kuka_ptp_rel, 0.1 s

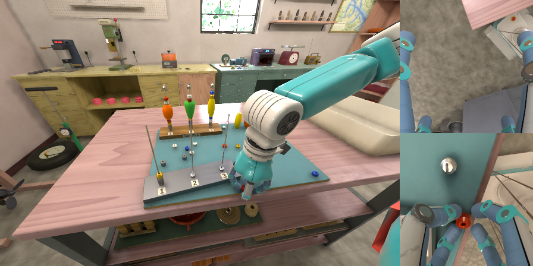R joints 41 61 -81 129 50 -74 -46, 264 -256 25, 0 0 -100, -61 80 0, 20, tips 0 -16 123, 17 0 124, 0 17 124, -17 0 123. L joints 88 60 -59 91 -79 107 -37, 476 258 403, 0 0 -100, 0 -100 0, 126, tips 0 73 123, 73 0 123, 0 -73 123, -73 0 123. Torso joints 589. Base. Head -32 34. Camera 151 -46 341, 70 -43 -57, -52 -85 0

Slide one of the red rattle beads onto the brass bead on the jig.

R: PTP_REL {A1 0.08, A2 -0.08, A3 0.03, A4 -0.27, A5 0.15, A6 0.09, A7 -0.18}
R: GRIP(10.4)
R: SET_thumb({thumb_x 0.0, thumb_y 1.5, thumb_z -0.4})
R: SET_index({index_x -1.5, index_y 0.0, index_z 0.0})
R: SET_middle({middle_x 0.0, middle_y -1.5, middle_z 0.0})
R: SET_ring({ring_x 1.0, ring_y 0.0, ring_z 0.0})
L: PTP_REL {A1 0.01, A2 -0.07, A3 -0.03, A4 -0.11, A5 -0.03, A6 0.01, A7 -0.05}
